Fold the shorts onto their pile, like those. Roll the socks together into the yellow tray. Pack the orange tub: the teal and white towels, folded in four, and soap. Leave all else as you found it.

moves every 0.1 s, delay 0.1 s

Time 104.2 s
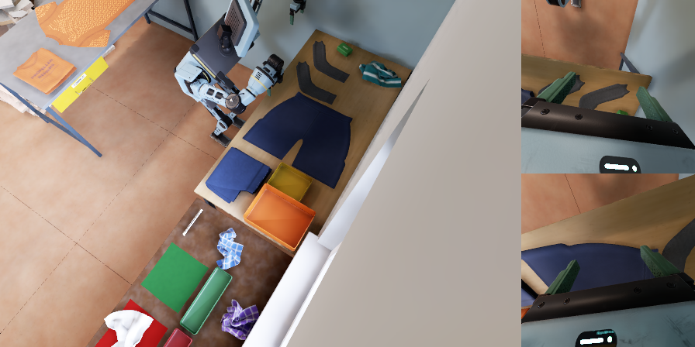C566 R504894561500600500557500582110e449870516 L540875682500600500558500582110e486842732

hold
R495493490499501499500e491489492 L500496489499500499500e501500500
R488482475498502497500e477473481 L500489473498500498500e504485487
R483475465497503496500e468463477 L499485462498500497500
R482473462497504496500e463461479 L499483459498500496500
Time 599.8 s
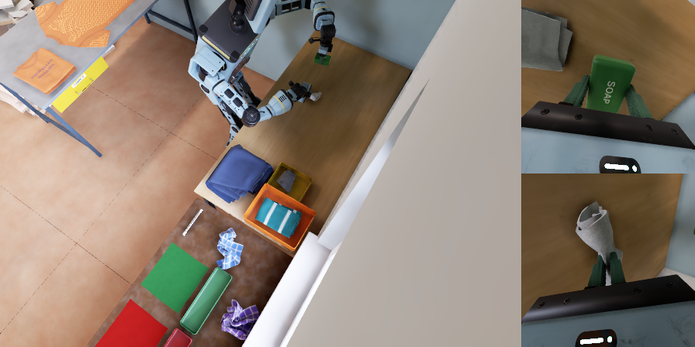C566 R557909564538577551539437567009e471869494 L577889610500600500535500594063e558840685

R507489511498500502500
R507490512498500503500
R508489512498501503500
R505483507498500502500
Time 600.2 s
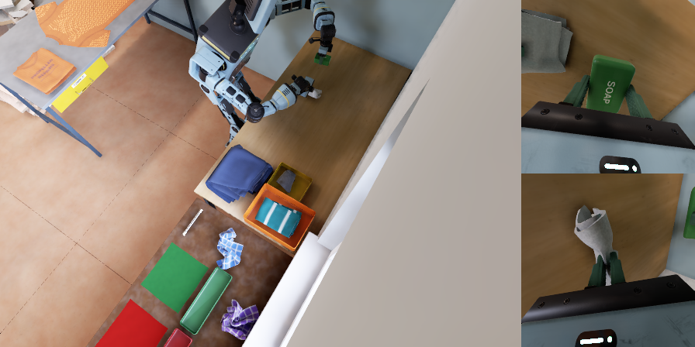C566 R560904569536580548542441569009e477864498 L577889610500600500535500594063e558840685

R501478502498500501500
R500475500499500501500
R500476499500501501500
R500483494500505501500
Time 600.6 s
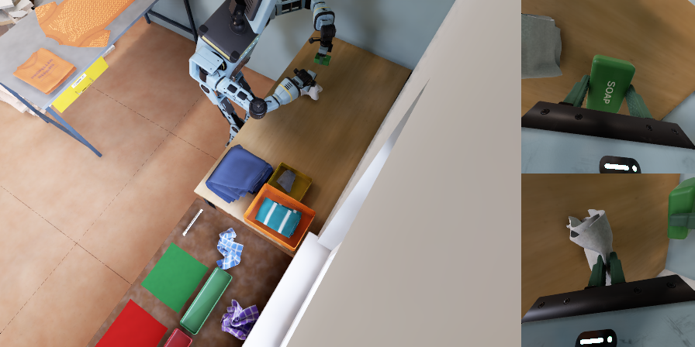C566 R562895570534582545543443570009e480859500 L577889610500600500535500594063e558840685

R501490488500510501500
R501493485501512501500e494492490
R500493485501513500500
R500493485500513500500
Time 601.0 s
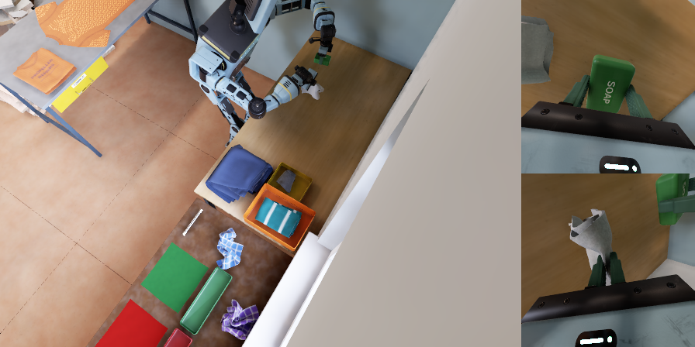C566 R562890566538583541552444564009e479855497 L577889610500600500535500594063e558840685

R500495485500512500500
R501494485500512500500
R501494485501513500500
R500493485501513500500
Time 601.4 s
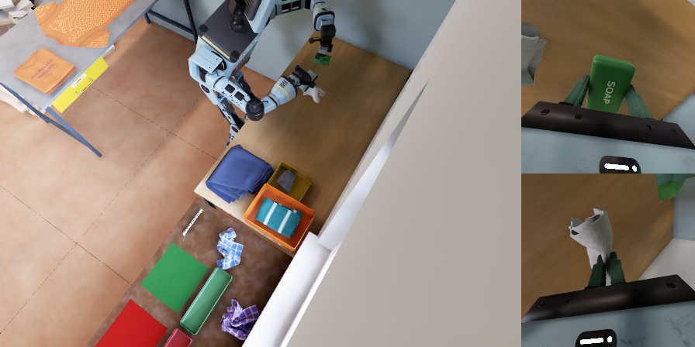C566 R562887559546583533563444553009e477853494 L577889610500600500535500594063e558840685

R500494484500512501500
R500493485500512501500
R500493485500513500500
R500494484500512500500
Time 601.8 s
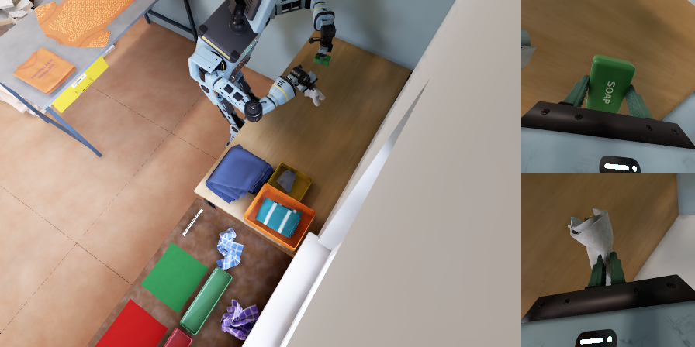C566 R562884553551583525572444540009e475851491 L577889610500600500535500594063e558840685

R500494484501512500500
R500493485501513500500
R500493485500513500500e498493496
R499494485500512500500e498492496
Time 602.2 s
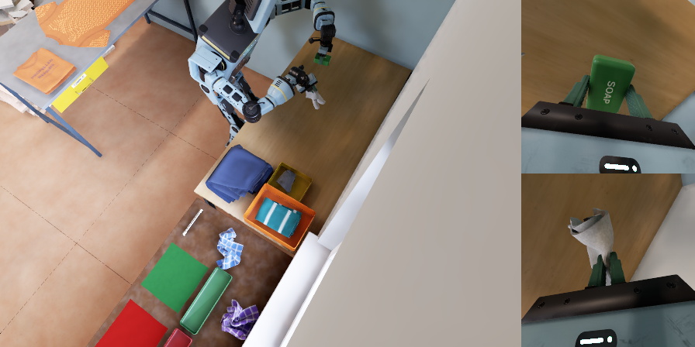C566 R562881546555582515579443525009e473850489 L577889610500600500535500594063e558840685

R499494485501512500500
R499494485501512500500
R500494484500512500500
R500493484500513500500
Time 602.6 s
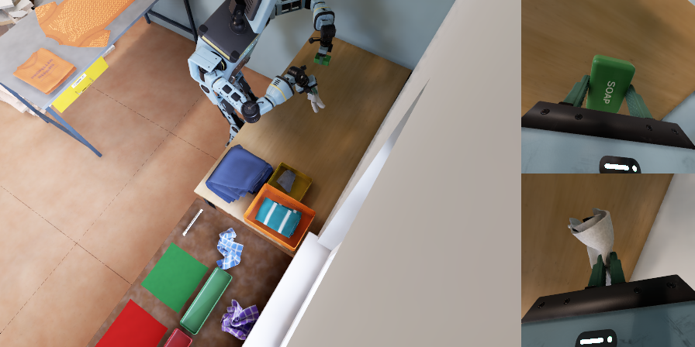C566 R562879539556582505582443510009e472848487 L577889610500600500535500594063e558840685

R499493485500513500500
R499493485500513500500
R499494485501512500500
R499494484501512500500
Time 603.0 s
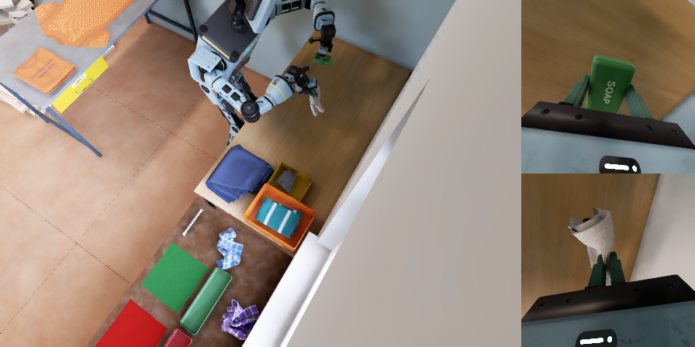C566 R561875532556582494582443494009e472846487 L577889610500600500535500594063e558840685

R499494484500513500500e500492499
R499494485500513500500
R499494486500511500500
R499496491500507500500
